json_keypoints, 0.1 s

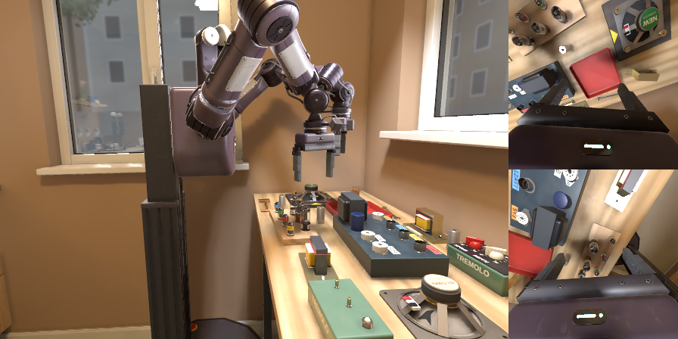R 368 -187 196, -1 0 -100, -90 -44 1, 110. L 524 25 244, -1 0 -100, 52 86 -1, 97. Base. Camera 140 -967 338, 7 99 -15, 100 -7 -2
{"right": {"points": [368.5, -186.6, 316.2, 426.2, -158.3, 195.9, 309.4, -215.3, 196.6]}, "left": {"points": [525.0, 25.5, 363.5, 554.2, 75.1, 243.1, 494.1, -24.7, 243.9]}, "base": [0.0, 0.0, 0.000]}

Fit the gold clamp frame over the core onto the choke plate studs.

{"right": {"points": [368.1, -187.7, 316.2, 425.8, -159.0, 196.0, 309.0, -216.0, 196.5]}, "left": {"points": [524.6, 24.6, 363.8, 553.9, 74.4, 243.5, 493.7, -25.4, 244.1]}, "base": [6.0, 25.6, 0.034]}
